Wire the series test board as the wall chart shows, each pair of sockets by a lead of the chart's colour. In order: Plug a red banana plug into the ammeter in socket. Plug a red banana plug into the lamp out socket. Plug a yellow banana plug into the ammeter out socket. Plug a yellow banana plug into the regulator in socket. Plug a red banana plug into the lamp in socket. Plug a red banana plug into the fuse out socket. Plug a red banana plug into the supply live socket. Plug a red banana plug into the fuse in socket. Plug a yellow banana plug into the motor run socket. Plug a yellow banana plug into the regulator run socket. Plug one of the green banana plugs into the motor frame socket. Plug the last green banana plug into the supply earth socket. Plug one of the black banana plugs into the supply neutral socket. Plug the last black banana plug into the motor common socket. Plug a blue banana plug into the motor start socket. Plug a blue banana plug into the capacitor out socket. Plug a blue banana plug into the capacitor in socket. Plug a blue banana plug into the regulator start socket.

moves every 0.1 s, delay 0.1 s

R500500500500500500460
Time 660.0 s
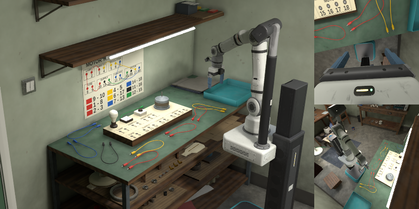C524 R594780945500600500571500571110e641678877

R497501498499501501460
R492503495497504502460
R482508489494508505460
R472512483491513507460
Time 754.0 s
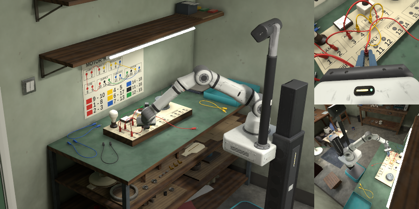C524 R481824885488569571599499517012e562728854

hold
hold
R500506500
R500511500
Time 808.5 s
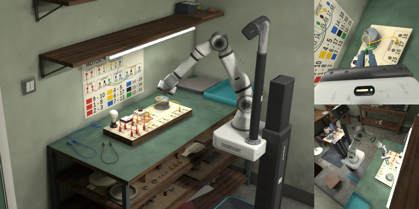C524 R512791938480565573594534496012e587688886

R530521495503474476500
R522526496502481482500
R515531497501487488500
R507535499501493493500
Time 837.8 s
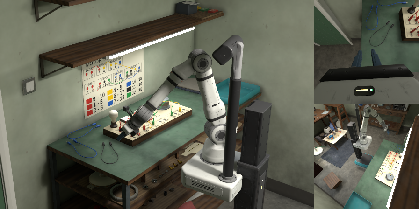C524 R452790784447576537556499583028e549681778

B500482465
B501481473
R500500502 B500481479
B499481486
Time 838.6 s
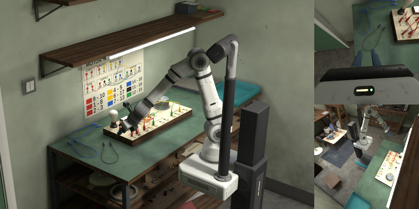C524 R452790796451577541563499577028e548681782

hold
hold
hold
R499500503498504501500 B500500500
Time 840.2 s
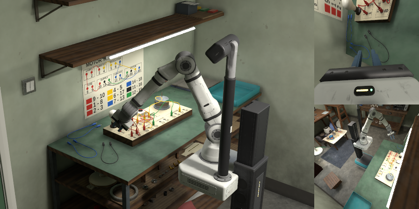C524 R444794819464574557576559471028e532687786

R491505529490540527500
R491505529491539528500
R491505529492539529500
R491505529493539530500
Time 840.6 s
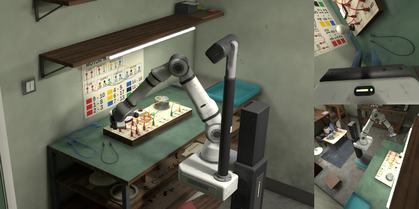C524 R440797833473572564513569429028e525692790

R491505529493538531500
R491505528494538532500
R491505528495538532500
R490506528496536532500
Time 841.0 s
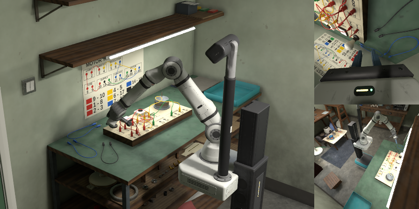C524 R436799845479569570446551433028e517697794

R491508527497534530500
R493513522498529526500
R495520518499523522500
R496528512500515515500
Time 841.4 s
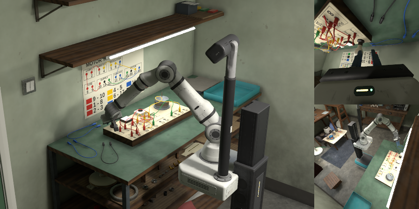C524 R432802856487566574407517468028e510704799

R497535508500510510500
R499541503
R500542501
R500537500
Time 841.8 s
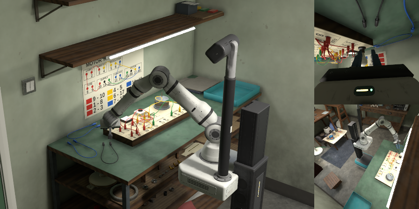C524 R430816859489564576401501484028e502713802

R500530500
R500521500499500501500
R500513499
hold
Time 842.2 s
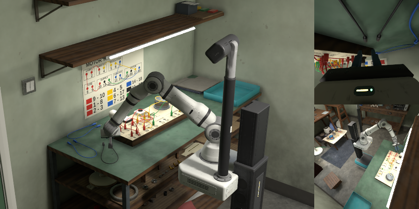C524 R430829859488564576401501484028e496720803

R500502499
hold
hold
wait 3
R501502500501499500500
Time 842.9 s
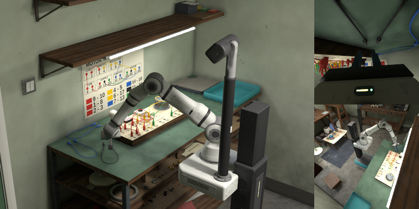C524 R430831859488565575401500484028e495721803

R501506500501498500500
R501510500500497500500
R501512500
R501513500500499500500
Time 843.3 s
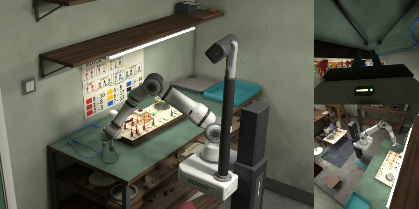C524 R431833859486564575402500482028e495722803

R500513499
R500510500
R500506500
hold
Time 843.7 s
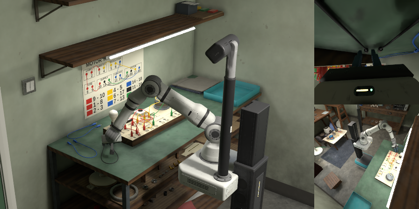C524 R431838859486564575402500481028e493725804

hold
R500500500500499500472
hold
hold
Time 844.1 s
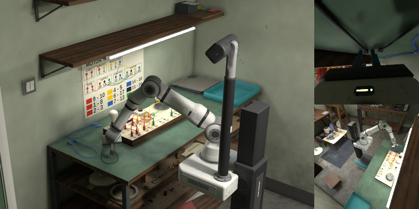C524 R431839859485564575402501480020e493726804

hold
hold
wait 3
R500495500
R500489500
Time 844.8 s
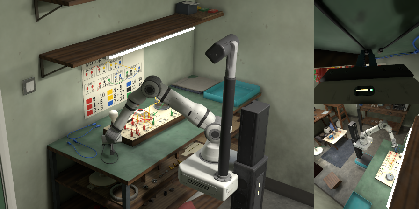C524 R431839859485564575402501480012e493725804

R501480500
R501472500501501500500
R501461500
R500454499500500499500
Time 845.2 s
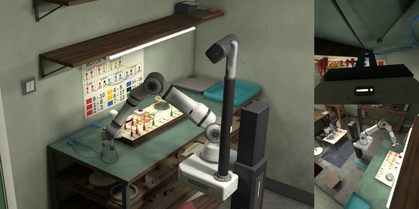C524 R431830859485564576402501480012e496721803

R501449500500499499500
R502450501501498498500
R504456504504493495500
R507463506508487492500
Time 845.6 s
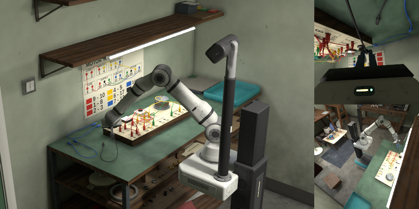C524 R431810859485563576403503478012e505709801

R512472510512479487500
R516479512515473482500
R519487514518468478500
R520492515519465476500
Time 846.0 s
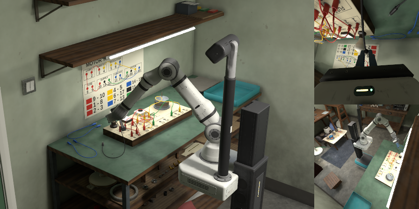C524 R436799864471554579417528451012e514701801

R522496515519464476500
R522496514518465476500
R522497513517466477500
R522497513517467477500
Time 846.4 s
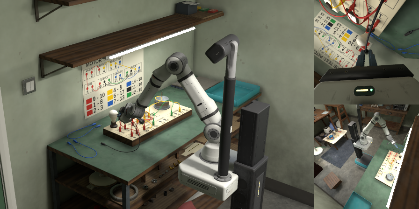C524 R444797869452546574457562434012e524695806

R524497514517468478500
R524497514517469478500
R524498513518470479500
R524498512519470479500
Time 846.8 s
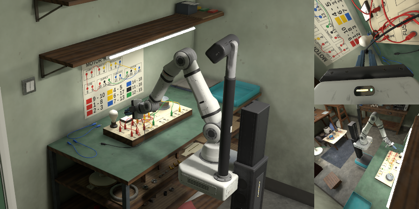C524 R455796876434548558516584448012e535690813

R524498513520470478500
R525498513521470477500
R526499513522469477500
R526499513523469477500
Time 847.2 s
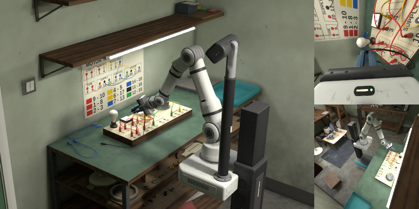C524 R465795881428555543556582489012e544688817

R527499514525469476500
R527499514526468475500
R527499514526468474500
R527501515526469474500
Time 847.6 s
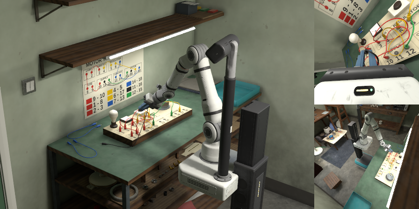C524 R476795887431565532572553545012e552686819

R525505513524471476500
R521511511521475479500
R516519509515481485500
R511526506510486490500
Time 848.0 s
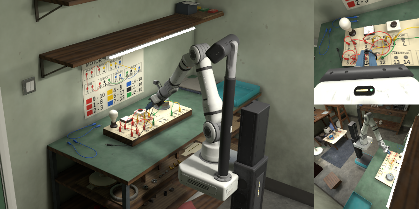C524 R485797892440574530559515579012e555686820

R506533504506493494500
R502536502
R500534500501500499500
R501528500501500499500
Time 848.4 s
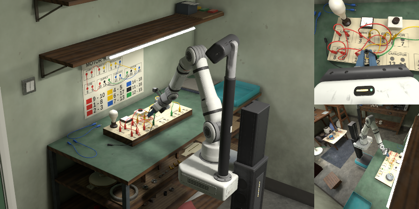C524 R488811894444577531549501587012e551690828

R501519500
R500511500
R500505500
hold
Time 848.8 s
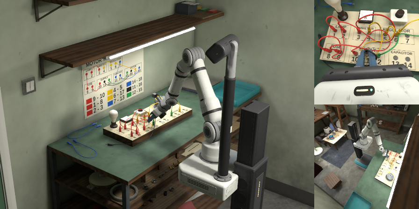C524 R488819894445577531549500587012e547695834

hold
R500500499
hold
hold
hold
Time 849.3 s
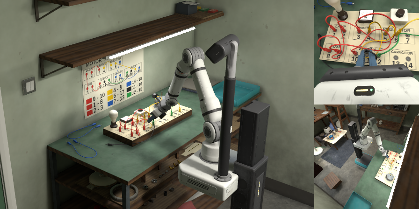C524 R488819894445577531549500587012e547695834

R500503500
R500506499501500500500
R500510499
R500511499
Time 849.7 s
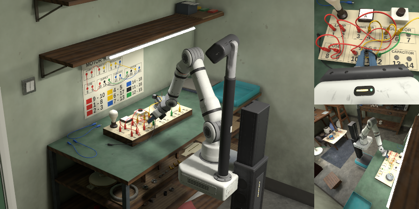C524 R488821894445577532549500587012e546695835

R500510500
R500507500
R500506500
R500506500
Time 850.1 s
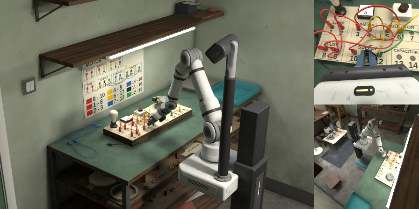C524 R488824894444577532549500587012e545697837

hold
hold
hold
hold
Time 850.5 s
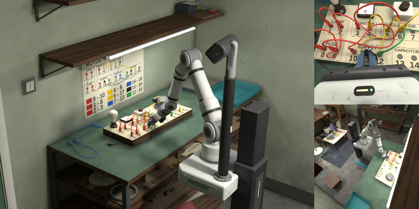C524 R488826894444577532549500587012e544698838

R500506500
R500511500
R500513500
R500514501
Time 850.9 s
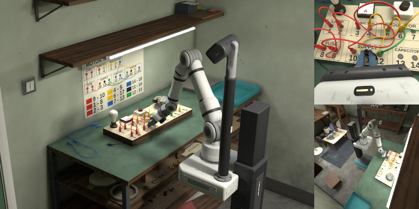C524 R488827894443576532549499587012e544699839

hold
R500509500
R500506500
R500502500
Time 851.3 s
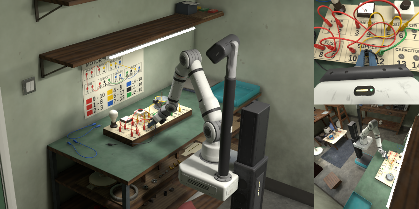C524 R488827894443575532549500587012e543700840

R500500500
R500499500
R500498500
hold
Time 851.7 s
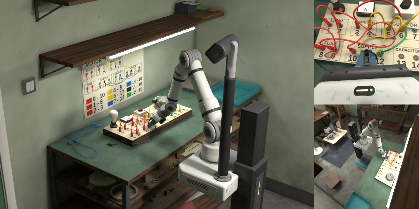C524 R488827894444577532549500587012e543699839

hold
R500499500
R500499500500500500512
hold
hold
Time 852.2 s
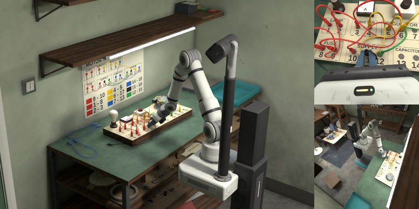C524 R488827894445577532549500587012e543699839

hold
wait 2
R503497499
R506493497
R510485494
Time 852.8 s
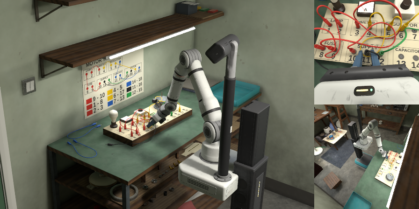C524 R488827894445577532549500587024e544699839

R514478492499500500505
R519470489
R522464488500499500500
R520461487502497500500
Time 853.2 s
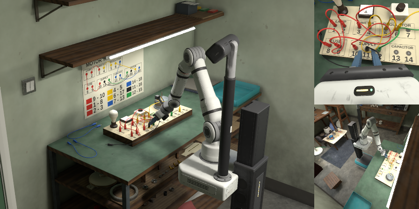C524 R493819891445577531549500587028e550693832

R514461487504493498500
R500465487509486495500
R488471487515478492500
R476477486521468490500
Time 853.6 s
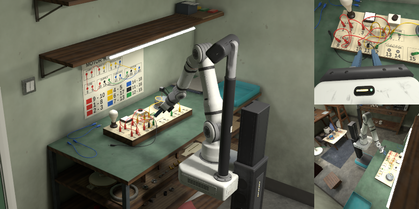C524 R499803885444577530540493592029e559684818

R467483486525460488500
R461489484528455487500
R458493483530453487500
R458495483531452487500
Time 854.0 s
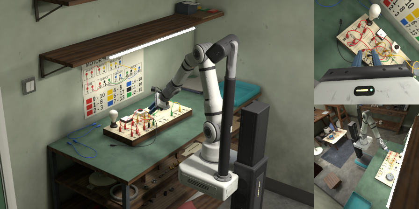C524 R488796880441576526494463593029e558683812

R457497483532452488500
R457499483532452489500
R457501482531452490500
R457502482531453491500
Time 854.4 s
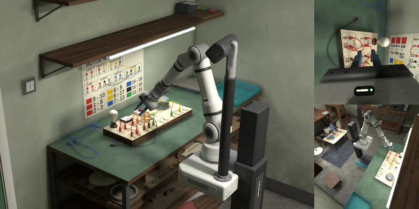C524 R469794872439577518431437534029e551684813

R458503482532453492500
R458504483532453492500
R459506483532454493500
R459510484531455494500
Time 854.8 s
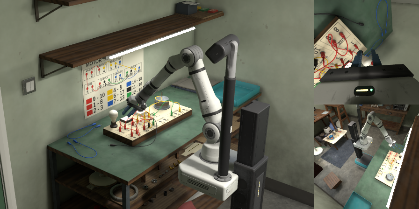C524 R454796865438578512424445464029e542688814

R461513484530457494500
R467519487526462495500
R473525489521469497500
R481532493514478499500
